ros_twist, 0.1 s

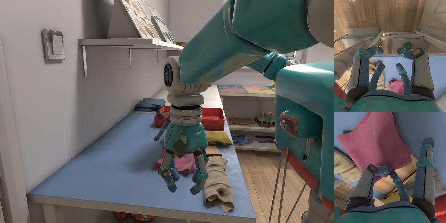R 463 -135 68, 0 1 -100, 2 -100 -1, 0, tips 0 -8 120, 83 0 119, 0 6 120, -84 0 118. L 424 225 120, -1 1 -100, 74 67 0, 43, tips 0 29 123, 28 0 123, 0 -28 123, -28 0 123. Base. Camera 405 646 371, 12 -96 -24, -99 -13 0

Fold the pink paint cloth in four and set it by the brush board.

right_twist: {linear: {x: -0.007, y: -0.030, z: -0.016}, angular: {x: 0.00, y: 0.00, z: 0.00}}
right_gripper: {position: 0.000}
right_thumb: {thumb_x: 0.000, thumb_y: 0.000, thumb_z: 0.000}
right_index: {index_x: 0.000, index_y: 0.000, index_z: 0.000}
right_middle: {middle_x: 0.000, middle_y: 0.000, middle_z: 0.000}
right_ring: {ring_x: 0.000, ring_y: 0.000, ring_z: 0.000}
left_twist: {linear: {x: 0.000, y: 0.000, z: 0.000}, angular: {x: 0.00, y: 0.00, z: 0.00}}
left_gripper: {position: 0.044}
left_thumb: {thumb_x: 0.000, thumb_y: 0.000, thumb_z: 0.000}
left_index: {index_x: 0.000, index_y: 0.000, index_z: 0.000}
left_middle: {middle_x: 0.000, middle_y: 0.000, middle_z: 0.000}
left_ring: {ring_x: 0.000, ring_y: 0.000, ring_z: 0.000}
cmd_vel: {linear: {x: 0.000, y: 0.000}, angular: {z: 0.00}}
